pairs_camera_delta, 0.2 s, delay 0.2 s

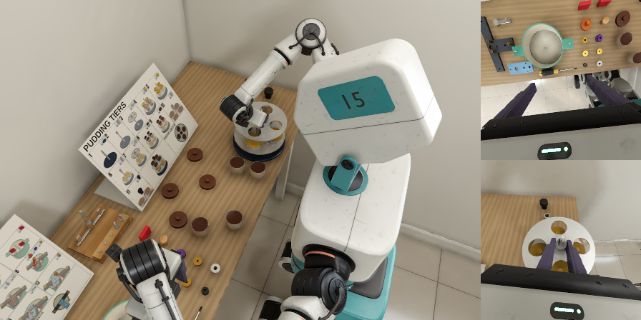R 71 -151 1343, 36 0 93, 84 44 -32, 26. L -162 322 834, -1 60 80, 38 -74 55, 128. Base. Camera 1123, 1 -60 -80

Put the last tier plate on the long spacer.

R: position x=+0 y=+0 z=+0 grip=+18 | L: position x=+0 y=+0 z=+0 | base forward=+0 left=+0 turn_left=+0.0
